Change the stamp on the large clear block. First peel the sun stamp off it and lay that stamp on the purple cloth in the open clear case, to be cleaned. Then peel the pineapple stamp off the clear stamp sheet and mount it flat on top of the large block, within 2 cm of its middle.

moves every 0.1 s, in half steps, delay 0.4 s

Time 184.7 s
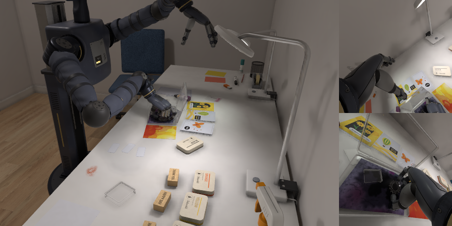C526 R493649528500600500597500474030t516516607i516578607m506545564r489542558l478541552e437608460 L528557517500600500403500525096t515512623i521394624m504394625r487393622l472396602e487535598

R500492500t499499500m500500503r500500502l501500502
R500478502t499500500m500500502
R501458504i500500501r500500502l501500501
R497444521500498500500r500500502l500500501
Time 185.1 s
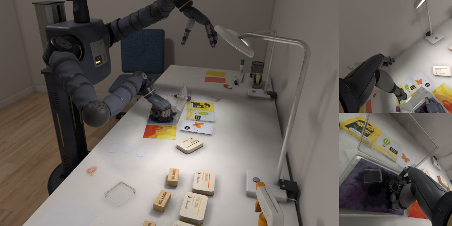C526 R493649528500600500597500474030t516516607i516578607m506544571r490541561l478540556e437608460 L528557517500600500403500525096t515512623i521394624m504394625r487393622l472396602e487535598

R489440550500494500500r500500502
R485450574500492500500r500500502l500499501e558490552
R482470589500490500500e559496566
R482486595500490498500e553504576
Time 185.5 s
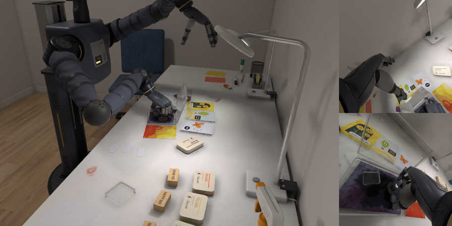C526 R493644529500600500597500474031t516515607i516578607m506544574r490541563l479540558e438606460 L528557517500600500403500525096t515512623i521394624m504394625r487393622l472396602e487535598

R482494597500490498500e549510583
R481500599500488498500e548496581
R481504599500488500500e553466576
R483516591500490500500e544466570
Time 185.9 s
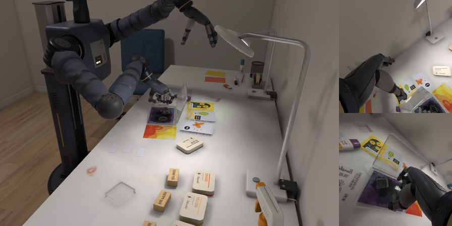C526 R490634543500600500598500480030t516515607i516578608m506544574r490541566l478539559e449604471 L528557517500600500403500525096t515512623i521394624m504394625r487393622l472396602e487535598

R486538577500490498500e523494562
R488552554e506518542
R494554526502496500500e494524516
R498542507
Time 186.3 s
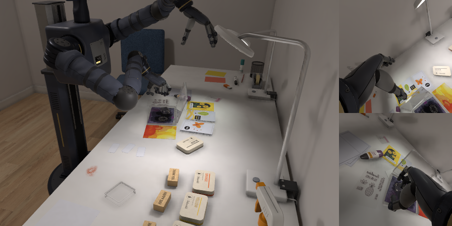C526 R486634564502600500599498488030t516515607i516578608m506544574r490541566l478539559e460602488 L528557517500600500403500525096t515512623i521394624m504394625r487393622l472396602e487535598

R500524500
R500510500
R500504500
R500502498
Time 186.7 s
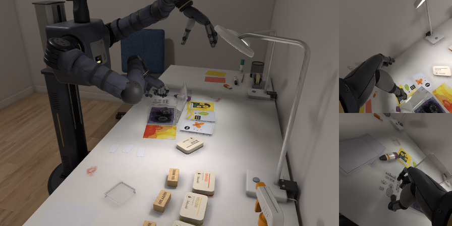C526 R484643577502600499600497493030t516515607i516578608m506544574r490541566l478539559e463603498 L528557517500600500403500525096t515512623i521394624m504394625r487393622l472396602e487535598

hold
hold
hold
hold
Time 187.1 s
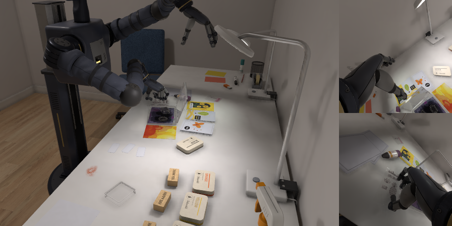C526 R484647577502600500600498493030t516515607i516578608m506544574r490541566l478539559e462605498 L528557517500600500403500525096t515512623i521394624m504394625r487393622l472396602e487535598

R498504500
R496508499
R495510497
R497508497500500498500
R498508499
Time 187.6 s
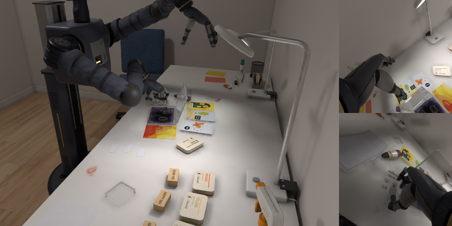C526 R484647576502600500600498493030t516515607i516578608m506544574r490541566l478539559e462605497 L528557517500600500403500525096t515512623i521394624m504394625r487393622l472396602e487535598

R500508500
R500508500
R500508500
R500500500
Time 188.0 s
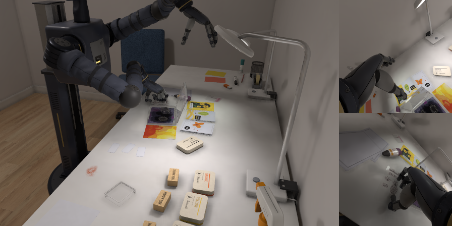C526 R483649576503600500600497493030t516515607i516578608m506544574r490541566l478539559e461606497 L528557517500600500403500525096t515512623i521394624m504394625r487393622l472396602e487535598

hold
hold
Ri500501500
hold
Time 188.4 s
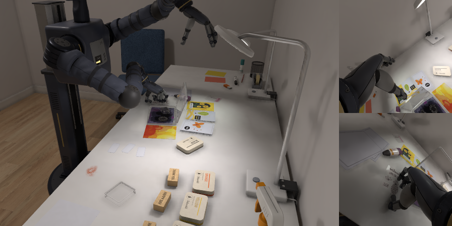C526 R483650576503600500600497493030t516516607i516578608m506544574r490541566l478539559e461607497 L527557517500600500403500525096t515512623i521394624m504394625r487393622l472396602e487535598

hold
R500502500
hold
R500504500
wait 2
